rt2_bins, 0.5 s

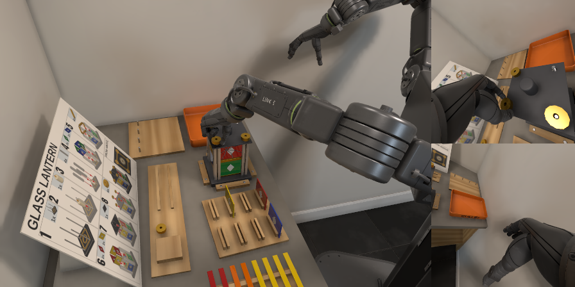R 400 -308 251, 0 0 -100, 95 -32 0, 81, tips 13 -10 103, 18 89 104, 3 90 105, -11 90 102, -24 88 86. L 605 50 166, 0 0 -100, -95 31 0, 12, tips 13 -23 105, 13 -61 105, 5 -36 63, -8 -33 55, -18 -33 50. Base. Camera 450 692 695, 19 -75 -64, -97 -23 -1

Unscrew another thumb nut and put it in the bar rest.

0 128 128 128 128 128 128 0 128 128 128 128 128 128 128 128 128 128 128 128 128 128 128 128 128 129 128 128 128 255 129 119 125 129 139 126 128 128 124 128 128 126 128 128 127 128 128 128
